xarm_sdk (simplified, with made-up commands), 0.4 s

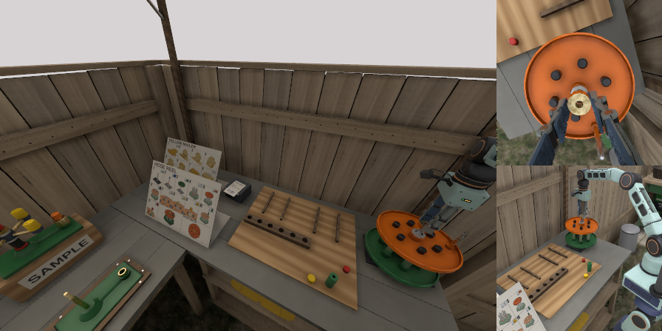R 657 -64 240, 0 -1 -100, 99 12 0, 36. Base. Camera -12 191 727, 64 52 -57, 63 -77 0
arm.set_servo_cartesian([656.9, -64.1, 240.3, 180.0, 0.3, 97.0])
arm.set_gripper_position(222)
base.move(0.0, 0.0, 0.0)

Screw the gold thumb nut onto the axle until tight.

arm.set_servo_cartesian([657.0, -64.5, 215.6, 180.0, 0.3, 96.9])
arm.set_gripper_position(0)
base.move(0.1, 0.0, 0.0)
